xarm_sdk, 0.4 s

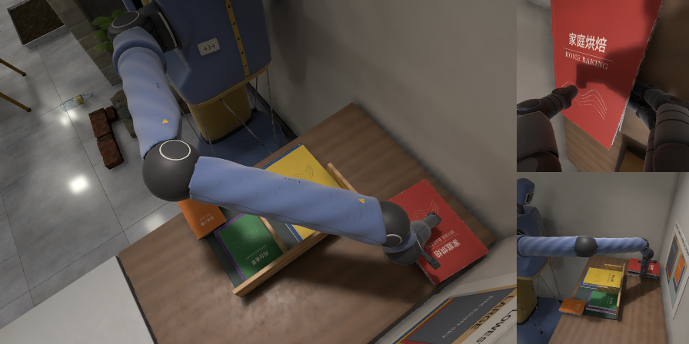R 961 118 57, -2 52 -85, 4 -85 -52, 86, tips 0 -55 177, 15 54 178, -15 53 178. Base. Camera 962 -297 992, -41 16 -90, 55 83 -10
arm.set_servo_cartesian([960.7, 117.7, 57.0, -148.4, -0.2, 2.6])
arm.set_gripper_position(479)
arm.move_thumb(0.0, -55.0, 176.6)
arm.move_index(15.2, 53.8, 178.4)
arm.move_middle(-15.2, 52.8, 178.2)
base.move(0.0, 0.0, 0.0)

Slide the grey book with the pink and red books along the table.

arm.set_servo_cartesian([960.3, 143.1, 56.4, -147.9, -0.3, 2.6])
arm.set_gripper_position(465)
arm.move_index(15.2, 49.0, 178.7)
arm.move_middle(-15.2, 51.8, 178.2)
base.move(0.1, 0.0, 0.0)
